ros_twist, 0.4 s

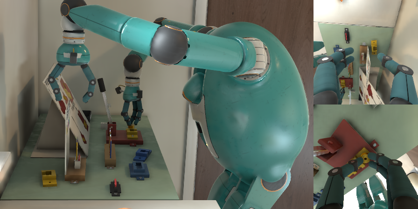R 336 -292 62, -1 0 -100, -66 -76 1, 11, tips 0 -14 144, 12 13 145, -12 14 146. L 545 252 277, 1 -1 -100, 100 1 1, 56, tips 0 37 145, 12 -36 146, -12 -36 146. Base. Camera 482 1584 566, -13 -97 -22, -99 12 5

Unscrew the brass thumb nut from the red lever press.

right_twist: {linear: {x: 0.002, y: 0.000, z: 0.003}, angular: {x: -0.01, y: -0.02, z: -2.02}}
right_gripper: {position: 0.020}
right_thumb: {thumb_x: 0.000, thumb_y: -0.009, thumb_z: 0.003}
right_index: {index_x: 0.000, index_y: 0.009, index_z: 0.000}
right_middle: {middle_x: 0.000, middle_y: 0.006, middle_z: 0.002}
left_twist: {linear: {x: 0.000, y: 0.000, z: 0.000}, angular: {x: 0.00, y: 0.00, z: 0.00}}
left_gripper: {position: 0.057}
left_thumb: {thumb_x: 0.000, thumb_y: 0.000, thumb_z: 0.000}
left_index: {index_x: 0.000, index_y: 0.000, index_z: 0.000}
left_middle: {middle_x: 0.000, middle_y: 0.000, middle_z: 0.000}
cmd_vel: {linear: {x: 0.000, y: 0.000}, angular: {z: 0.000}}
